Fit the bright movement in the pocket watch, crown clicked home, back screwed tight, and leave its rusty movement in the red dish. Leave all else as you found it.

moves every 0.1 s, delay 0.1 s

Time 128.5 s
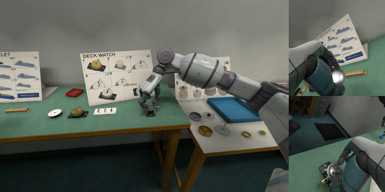C532 R508591374499600499422498438020t524530634i525585636m509556578e621562342 L342566343475591532550540423045t521476653i529411655m506411655e354523190

hold
R500502500
hold
hold
hold
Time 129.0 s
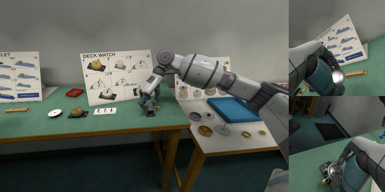C532 R508592374499600499422498438020t524530634i525585636m509556578e621562342 L342566343475591532550540423045t521476653i529411655m506411655e354523190

Rt500507498i501493498
Rt500501500i500499500
Rt500499500i500501500 Lt503485497m500506498
hold
Rt500498500i500502500
Rt500496500i499504500m500499505
Rt500495500i499506500m500499507
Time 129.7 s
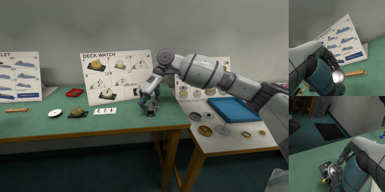C532 R508592374499600499422498438023t524528634i525587636m509556579e621562342 L342566343475591532550540423044t523476653i529411655m506411654e354523190

Rt500497499i499505499m500500507
Ri500503499m500500507
Rm500500507 Lt500485497
R501497500m500499506
R501492500
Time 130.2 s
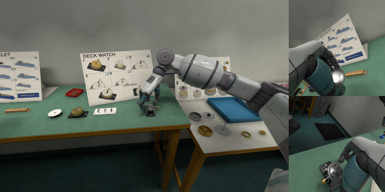C532 R508592374499600499422498438028t524525633i525592635m509555591e621562342 L342566343475591532550540423044t522476653i529411655m506411654e354523190

R501489500500503500500
R502492499500507500500
R504496498500511500500
R506498498500514500500e520487488
R507500498500517500500
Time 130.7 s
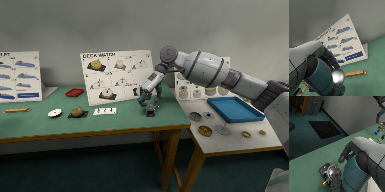C532 R510588373499600499413499450028t524525633i525592635m509554593e626558339 L342566343475591532550540423044t522476653i529411655m506411654e354523190

R508500498500519500500
R508501497500520500500
R508500498501520501500
R507501497500520501500
R508501497500520500500 Lt499485498
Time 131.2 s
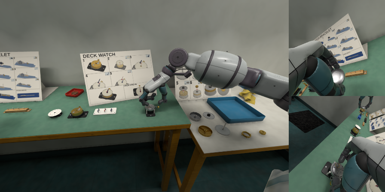C532 R514589372499600499401499485028t524525633i525592635m509554593e638551330 L342566343475591532550540423044t522476653i529411655m506411654e354523190

R508501498500519500500
R508501498500519500500
R507501497501520500500
R507500497501520500500
R508500497500519500500
